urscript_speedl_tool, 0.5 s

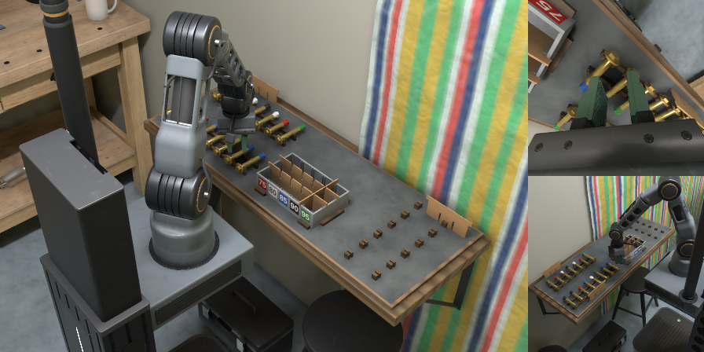R -61 1103 1424, 0 100 -1, -100 0 -7, 26. Base. Camera 1216, 1 65 76, 100 -1 0

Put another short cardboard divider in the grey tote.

speedl(in_tool([-0.122, 0.108, 0.006, 0.00, 0.01, -0.69]), a=5)
rq_move(176)
set_base([0.000, 0.000, 0.000])
